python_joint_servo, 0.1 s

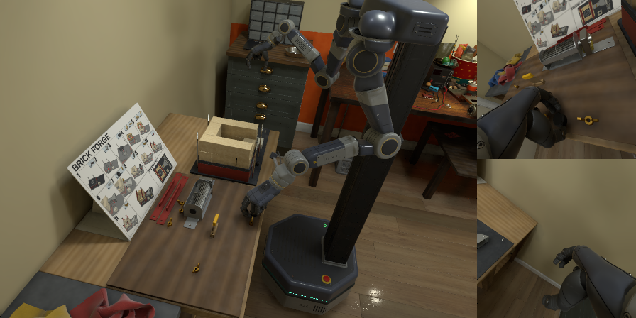R joints 69 28 -43 105 33 -87 -14, 460 -383 264, 0 0 -100, 100 0 0, 64, tips 15 7 125, 24 86 125, 6 86 125, -10 40 66, -21 39 59. L joints -6 -23 30 95 6 -38 10, 319 383 26, 0 0 -100, -85 -53 0, 34, tips 15 -25 124, 23 -73 125, 6 -74 124, -10 -40 65, -21 -39 59. Torso joints 741. Base. Camera 277 1178 832, 12 -80 -59, -98 -20 8
right.servo_j([1.213, 0.491, -0.755, 1.824, 0.568, -1.526, -0.242])
right.gripper.move(0.064)
right.move_thumb(0.015, 0.007, 0.125)
right.move_index(0.024, 0.086, 0.125)
right.move_middle(0.006, 0.086, 0.125)
right.move_ring(-0.010, 0.040, 0.066)
right.move_little(-0.021, 0.039, 0.059)
left.servo_j([-0.104, -0.409, 0.526, 1.660, 0.096, -0.665, 0.179])
left.gripper.move(0.034)
left.move_thumb(0.015, -0.025, 0.124)
left.move_index(0.023, -0.073, 0.125)
left.move_middle(0.006, -0.074, 0.124)
left.move_ring(-0.010, -0.040, 0.065)
left.move_little(-0.021, -0.039, 0.059)
torso.move(0.741)
base.move(0.000, 0.000, 0.000)

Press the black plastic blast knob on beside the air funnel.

right.move_thumb(0.015, 0.007, 0.124)
right.move_ring(-0.010, 0.040, 0.065)
left.servo_j([-0.104, -0.410, 0.526, 1.661, 0.096, -0.665, 0.179])
left.gripper.move(0.045)
left.move_thumb(0.015, -0.017, 0.125)
left.move_index(0.024, -0.077, 0.125)
left.move_middle(0.006, -0.077, 0.126)
left.move_ring(-0.010, -0.040, 0.066)
left.move_little(-0.021, -0.039, 0.060)
